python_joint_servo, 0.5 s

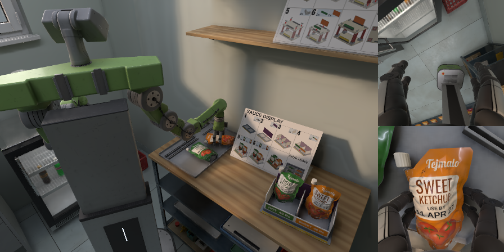R joints 61 28 3 70 136 124 109, 325 -640 18, 0 -1 -100, 83 -55 0, 85, tips 18 -51 146, 18 50 146, -18 48 147, -18 -51 147. L joints -3 21 66 23 126 140 -141, 612 172 206, 0 0 -100, 0 -100 0, 126, tips 18 74 147, 18 -74 147, -18 -74 147, -18 74 147. Torso joints 760. Base. Camera -817 -144 931, 81 -21 -54, -28 -96 -5
right.servo_j([1.067, 0.489, 0.051, 1.213, 2.379, 2.173, 1.901])
right.gripper.move(0.085)
right.move_thumb(0.018, -0.051, 0.146)
right.move_index(0.018, 0.050, 0.146)
right.move_middle(-0.018, 0.048, 0.147)
right.move_ring(-0.018, -0.051, 0.147)
left.servo_j([-0.046, 0.364, 1.143, 0.394, 2.200, 2.444, -2.467])
left.gripper.move(0.126)
left.move_thumb(0.018, 0.074, 0.147)
left.move_index(0.018, -0.074, 0.147)
left.move_middle(-0.018, -0.074, 0.147)
left.move_ring(-0.018, 0.074, 0.147)
torso.move(0.760)
base.move(0.000, 0.000, 0.000)

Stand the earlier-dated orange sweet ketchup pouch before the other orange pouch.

right.servo_j([1.056, 0.457, 0.071, 1.252, 2.331, 2.204, 1.886])
right.gripper.move(0.066)
right.move_thumb(0.018, -0.038, 0.147)
right.move_index(0.018, 0.051, 0.147)
right.move_ring(-0.018, -0.032, 0.147)
left.servo_j([-0.044, 0.363, 1.145, 0.395, 2.200, 2.444, -2.468])
